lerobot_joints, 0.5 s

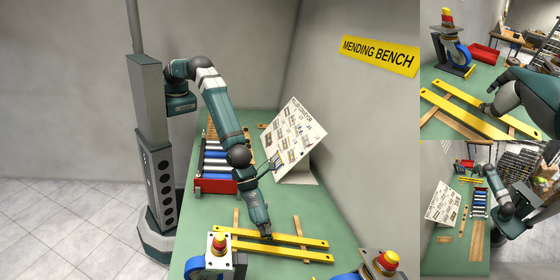R joints 98 68 61 7 41, -14 -776 99, 36 -28 -89, -64 -77 -2, 17, tips 15 24 124, 15 69 125, 6 44 74. Torso joints 750. Base. Camera -394 -1009 654, 48 71 -52, 84 -55 2
{"j1.pos": 97.9, "j2.pos": 68.4, "j3.pos": 60.6, "j4.pos": 7.1, "j5.pos": 41.0, "grip.pos": 18, "thumb_x.pos": 14.8, "thumb_y.pos": 24.2, "thumb_z.pos": 124.1, "index_x.pos": 15.2, "index_y.pos": 69.2, "index_z.pos": 125.5, "middle_x.pos": 6.2, "middle_y.pos": 43.7, "middle_z.pos": 74.0, "t1.pos": 750.2, "forward.pos": 0.0, "left.pos": 0.0, "turn_left.pos": 0.0}

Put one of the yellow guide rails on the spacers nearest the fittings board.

{"j1.pos": 97.9, "j2.pos": 68.4, "j3.pos": 60.8, "j4.pos": 7.0, "j5.pos": 41.0, "grip.pos": 18, "thumb_x.pos": 14.9, "thumb_y.pos": 23.9, "thumb_z.pos": 124.1, "index_x.pos": 14.6, "index_y.pos": 69.4, "index_z.pos": 125.4, "middle_x.pos": 6.1, "middle_y.pos": 43.2, "middle_z.pos": 73.3, "t1.pos": 750.2, "forward.pos": 74.0, "left.pos": -4.3, "turn_left.pos": -6.7}
